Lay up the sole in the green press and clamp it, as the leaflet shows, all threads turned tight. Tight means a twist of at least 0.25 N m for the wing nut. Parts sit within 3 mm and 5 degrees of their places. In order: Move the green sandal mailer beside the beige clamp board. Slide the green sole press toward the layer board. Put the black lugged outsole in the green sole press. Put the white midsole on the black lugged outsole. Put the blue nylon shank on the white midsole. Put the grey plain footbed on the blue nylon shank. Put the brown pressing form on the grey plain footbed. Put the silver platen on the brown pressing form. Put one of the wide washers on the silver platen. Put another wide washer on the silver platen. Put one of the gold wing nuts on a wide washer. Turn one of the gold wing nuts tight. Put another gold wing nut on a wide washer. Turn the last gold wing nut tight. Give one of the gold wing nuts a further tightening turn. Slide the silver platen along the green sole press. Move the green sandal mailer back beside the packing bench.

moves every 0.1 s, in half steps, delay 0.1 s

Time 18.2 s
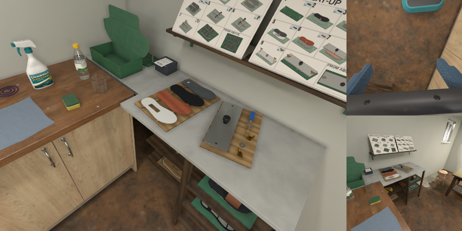C542 R364599192499600501410499544110e290580151

hold
B501500500
B504500499
B509500499
B513500498
B518500497
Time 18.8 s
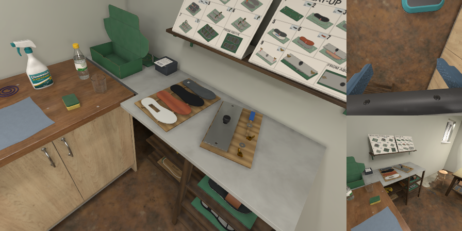C542 R365599194499600501410499544110e291580152

B522500496
B526500494
B531500493
B535499491
B539499491
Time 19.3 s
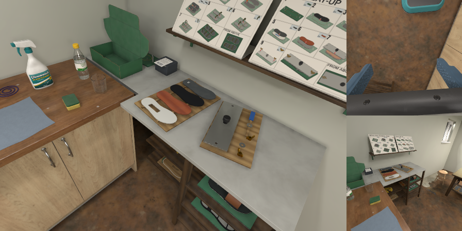C542 R371599205500600501410499544110e296580163

B542499491
B546499491
B549499491
B552499491
B555499491
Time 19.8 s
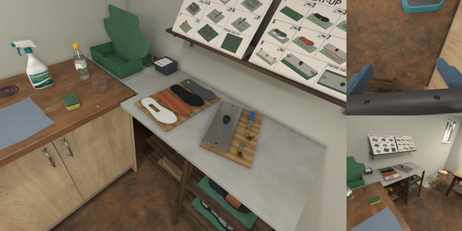C542 R383599224499600501411499546110e306580182

B557499491
B559499491
B561499491
B562499491
B563499491
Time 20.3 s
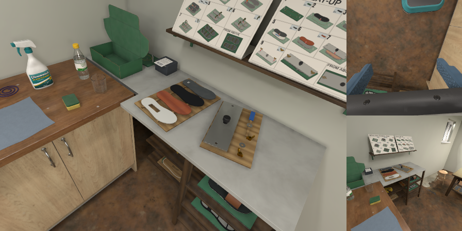C542 R398599248499600501413499548110e321580208

B564499491
B565499491
B565499491
B564499492
B563498493
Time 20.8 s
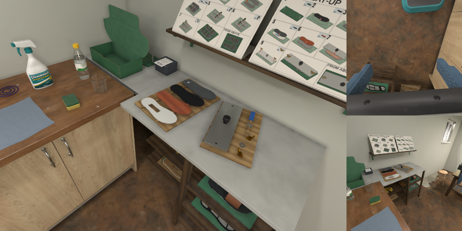C542 R416599273499600501414499551110e337580236

B563498493
B562498494
B560499495
B558499495
B556499495
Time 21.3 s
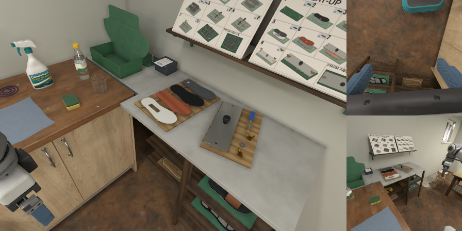C542 R434599297499600501416499554110e354580262

B553498496
B550498496
B547499498
B544499499
B541499499
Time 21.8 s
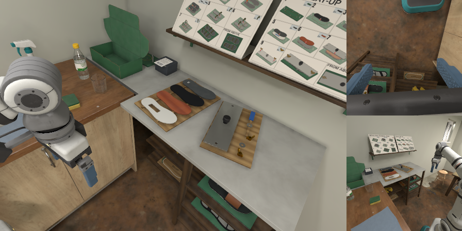C542 R449599317499600501417499556110e369580285

B537498499
B533498500
B529498502
B525498504
B520498504
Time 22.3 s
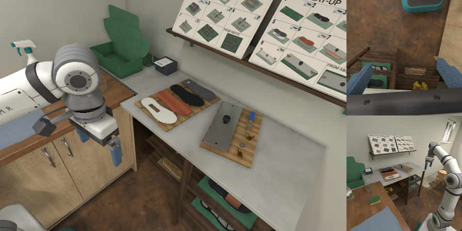C542 R459599330499600501418499558110e379580299

B515498504
B511498504
B507498504
hold
hold
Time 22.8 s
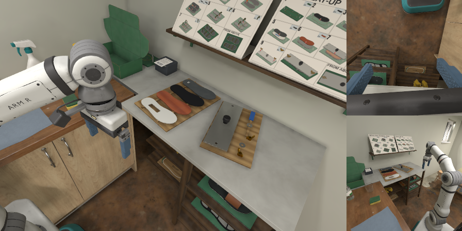C542 R463599335499600501418499558110e383580306

hold
hold
B500500500
B502500500
B507500498
B514500497
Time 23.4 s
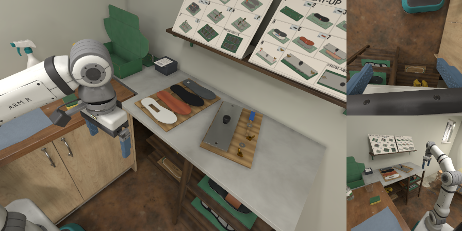C542 R463599335500600501418499557110e384580306

B521500495
B528500493
B534500492
B539500492
B544500491
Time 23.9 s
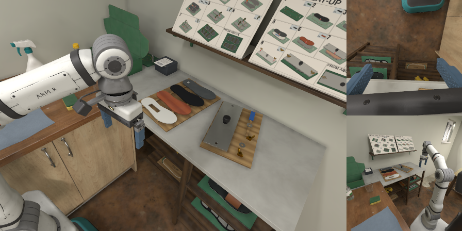C542 R472599344500600501419499559110e391580315

B549500490
B554500489
B557500488
B559500487
B560500485
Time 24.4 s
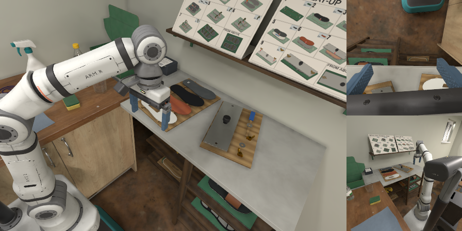C542 R489599362500600501421499562110e407580335

B562500485
B562500485
B561499485
B559499485
B557499487
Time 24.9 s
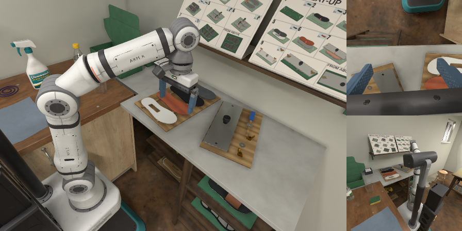C542 R510599382500600501424499565110e426580358

B554499489
B550499489
B545498491
B540498494
B535498496
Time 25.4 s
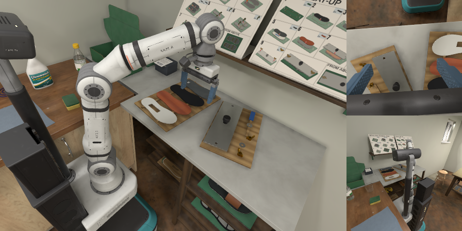C542 R529599396500600501427499568110e444580378

B529498499
B522498501
B515498503
B509498503
hold
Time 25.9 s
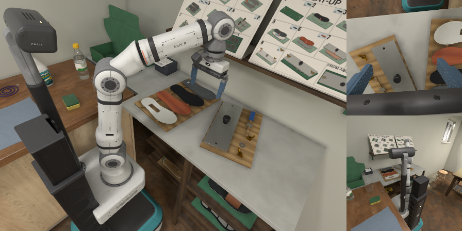C542 R537599404500600501428499570110e454580387

hold
hold
hold
hold
hold
R500494500 B500500500
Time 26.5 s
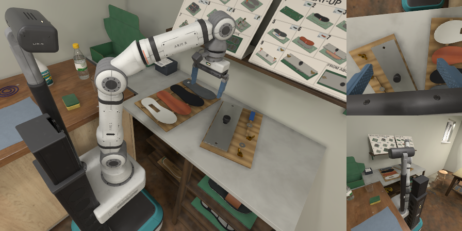C542 R537599404500600501428499570110e454580388

R500482500e500482500
R500464500e500464500
R500454500e500452500
R500454500e500454500
R500464500e498458500
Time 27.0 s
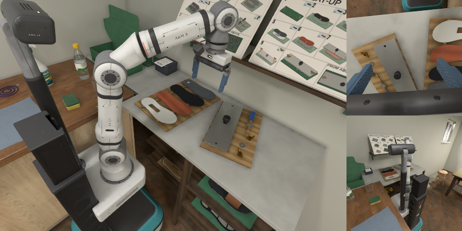C542 R537591404500600501428499570110e455574388

R500480500e498474500
hold
hold
R500498500
hold
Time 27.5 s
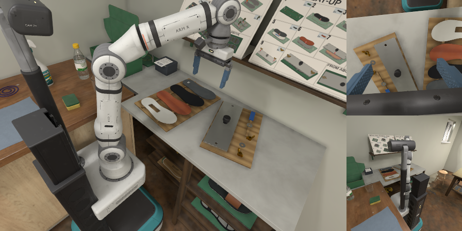C542 R537588404500600501428499570110e454569388

R498500500500500500460
R488504515500496500460
R472508535502488500460
R450516560502480502460
R434520576504474502460
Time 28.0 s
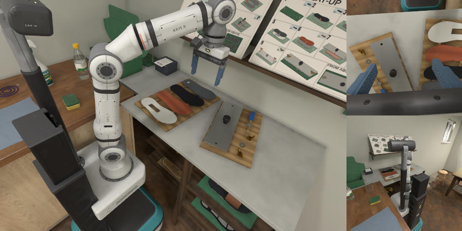C542 R534589409499600501425499566090e452568388

R427524588504470502465
R422524593506468503500
R422526595505468505500
R420526595505468505500
R419526597506468503500
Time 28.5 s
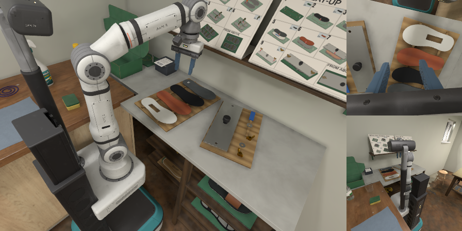C542 R515595432496600503410495543050e442568385

R419526597508468503500
R422526595508468503500
R422526595508470503500
R421526597508470503500
R419526597508468503500
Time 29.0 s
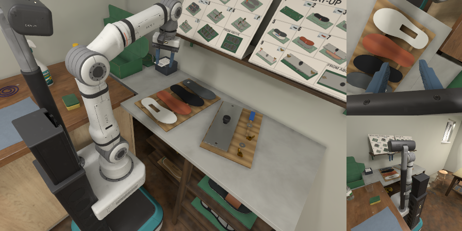C542 R494602456493600507402492517050e441568382

R422528595508468503500
R420528593508470503500
R420528593508472503500
R420528593510472501500
R420528593510474501500
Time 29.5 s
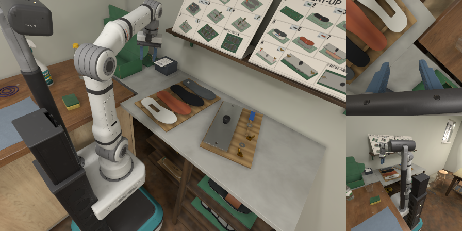C542 R474609479489599510401490490050e445568388

R420528591510474503500
R420530591508474503500
R420530589508476501500
R419530587510476501500
R419532585510476503500
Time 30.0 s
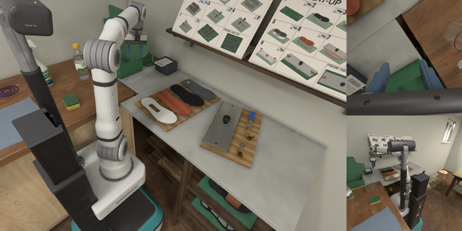C542 R453617502486598514406491468050e447569400

R421532585510478503500
R421532585510480501500
R419532583510480501500
R419532583510480501500
R419534583510480501500
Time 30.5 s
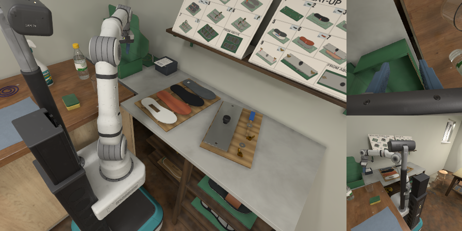C542 R433625522482597518413493450050e444573417

R419534583508480501500
R419532583510480501500
R421534583510480501500
R422532579510482501500
R424532575510482501500
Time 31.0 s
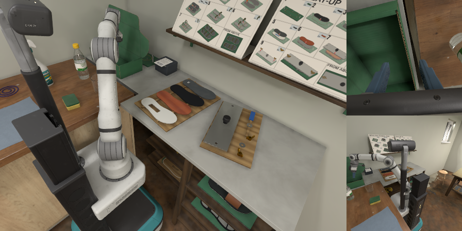C542 R413634543479595521423497436050e438581436

R436526563508486501500
R454520549506490501500
R474510527504494502500
R491504511
hold
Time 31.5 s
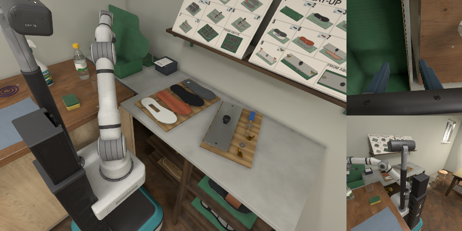C542 R400639555476594523430500428050e431592450

hold
R496520500502500500480
R490536499
R486548498500500498500
R488548502
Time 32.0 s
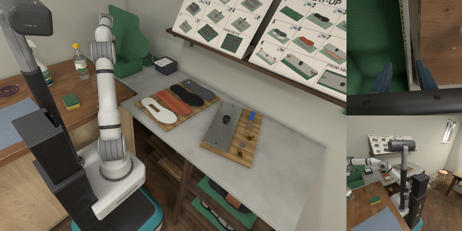C542 R399644555475594524430500429036e431591449

R489546507
R489544509
R489544511
R489542511
R489540511
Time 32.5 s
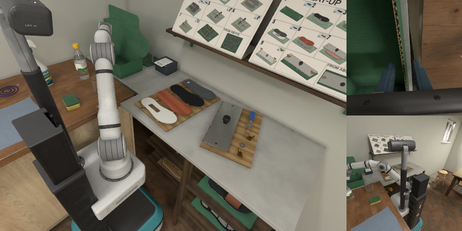C542 R396655557476594524430500429030e430593451

R491536509
R495522505
R498506502
hold
R500500500500500500470
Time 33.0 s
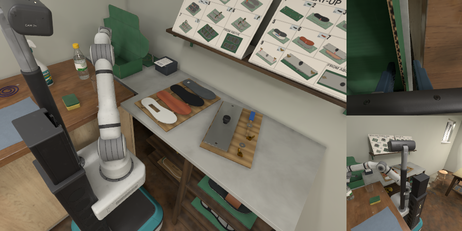C542 R394661558476594524430500429030e428596453

hold
hold
hold
hold
hold
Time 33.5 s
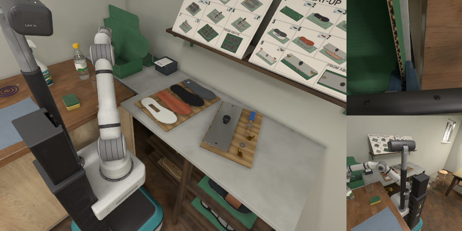C542 R394662558476594524430500429003e428596454

hold
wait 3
R500488500
R500476500
R500468500
R500468498
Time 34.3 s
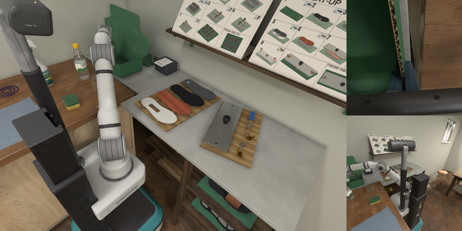C542 R394659558476594523430500429003e428596453

R500468500
R500470500
R500480500
hold
hold
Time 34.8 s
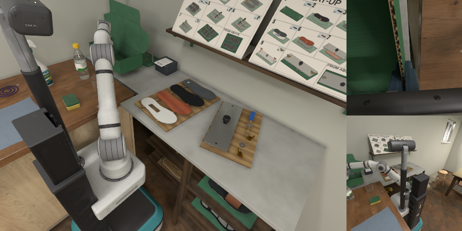C542 R394653558476594523430500429003e429595453

hold
R512496483502500498500
R527492463
R542484441
R551482430
R558482421
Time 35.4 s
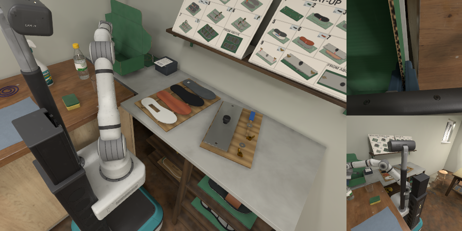C542 R399651552476594524430500429003e431589446

R561480415
R561480413
R561480413
R565482413
R567484414
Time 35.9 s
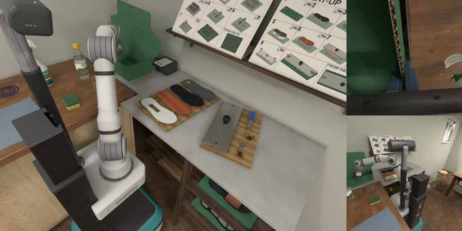C542 R414647531476594525430501429003e439576425

R567486414
R569486414
R571488412
R573490412
R573492412
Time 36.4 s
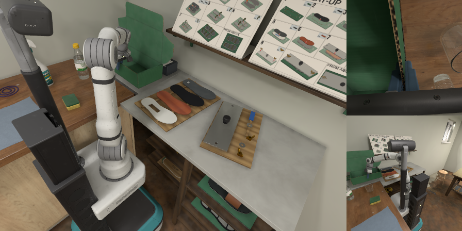C542 R431643509476594525430501429003e444569402

R575492413
R577494413
R577494413
R577496413
R577494413498500498500
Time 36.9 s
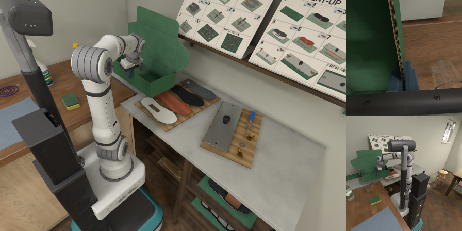C542 R450642486475594525430501429003e443568383

R579494413
R579494415
R577496413
R577494413498502498500
R576494411498504498500
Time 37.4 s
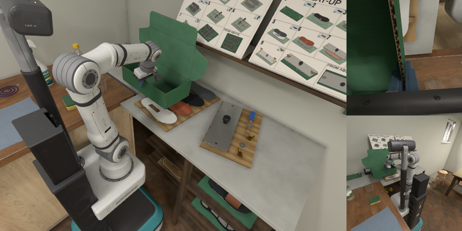C542 R470641464475594525430501429003e435570372

R576496411498504498500
R572496408498508498500
R570496408496510498500
R568496406496514498500
R566496403498516498500
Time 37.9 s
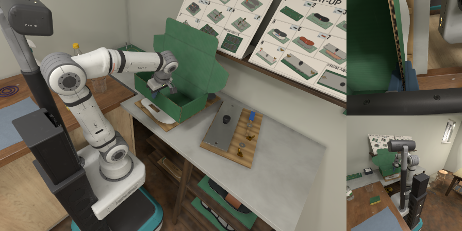C542 R488640441477594526426500433003e426571373

R563496401498520498500
R559498400496524498500
R555498400496528498500
R553498398498530498500
R551498396498534498500
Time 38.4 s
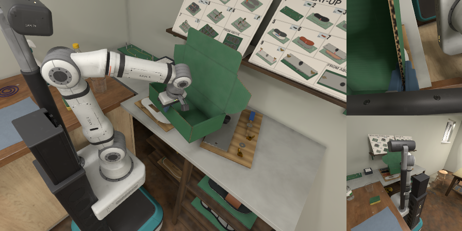C542 R503640416483594529414500448003e422571382

R551500396498536498500
R553500398498538500500
R557500400500540500500
R566502405500540500500
R572504410498540500500
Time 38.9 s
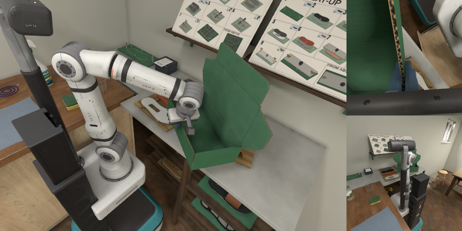C542 R516640390493594533402500478003e430569389

R581504417498542500500
R586504424498542498500
R591506431498542498500
R594506437496542498500
R598506442498542498500
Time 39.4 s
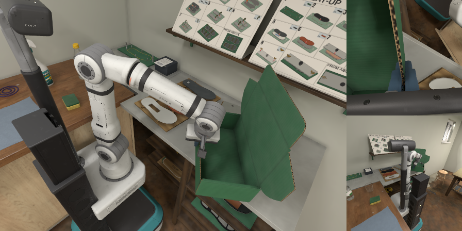C542 R536641370505594533401500515003e448568385

R600506442498542498500
R602508444500542498500
R599508446500542496500
R598512454500538496500
R597516466500532496500
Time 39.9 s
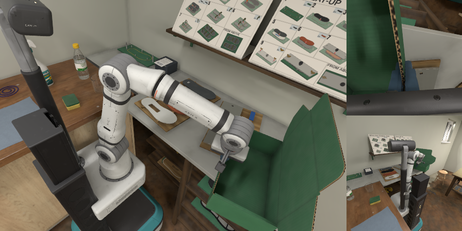C542 R560644356516594529413499549003e466571376

R593524481502524496500
R586526492502518496500
R578528502500514498500
R573528509498510498500
R567528514498508498500
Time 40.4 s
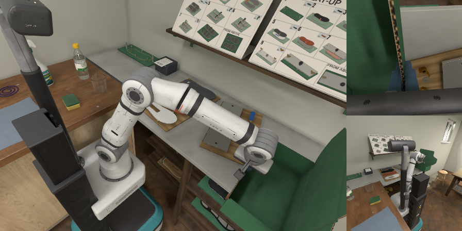C542 R581650351523594527425499566003e483577370

R561526514500506498500
R553524513500504498500
R541520511500504498500
R523510507
hold
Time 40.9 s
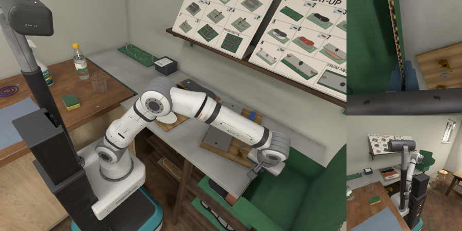C542 R596656354524594526429499570003e495583369

R500498498498500498500
hold
R500498500
R500498500498500500500
hold
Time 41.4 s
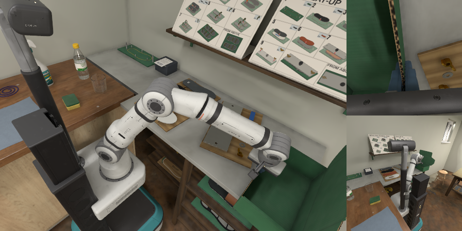C542 R597657355525594525429500570003e495584369

R500502500
R500508500
R500512500
R500512500
R500512500
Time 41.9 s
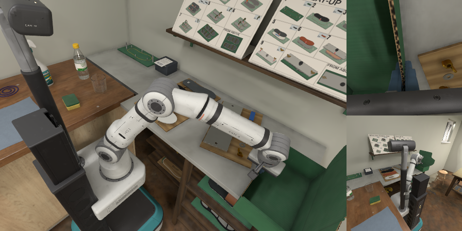C542 R597658355524594525429500570003e496584369

R500512500
R500510498
hold
R500502500500500500533
hold
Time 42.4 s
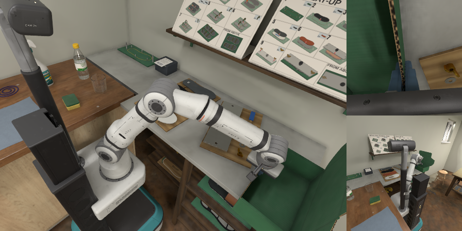C542 R597661355525594524429500570003e496584369

hold
hold
hold
hold
hold
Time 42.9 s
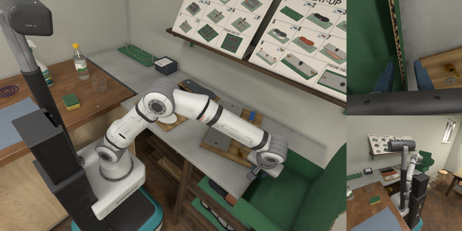C542 R597661355525594524429500570036e496584369

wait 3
R495480493
R487458488
R484438484
R482434484
R482434486
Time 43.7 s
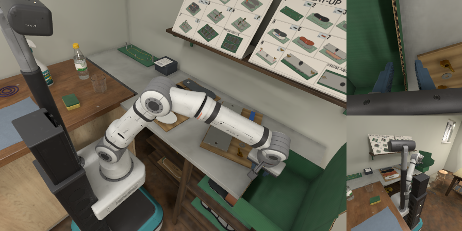C542 R595654353525594524429501570036e493583369

R477434493500498500500
R461450523500494502500
R444470560500488502500
R433486586500486502500
R430492594500484502500
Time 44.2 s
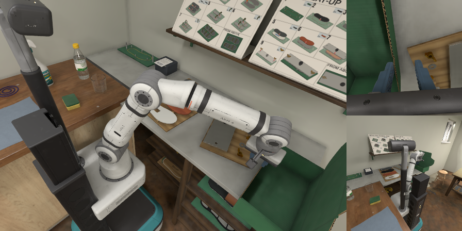C542 R586640356523594525426500567036e485578372

R430496594500484502500
R432498594500484502500
R430498596502484502500
R432496596502484502500
R432496594502484502500
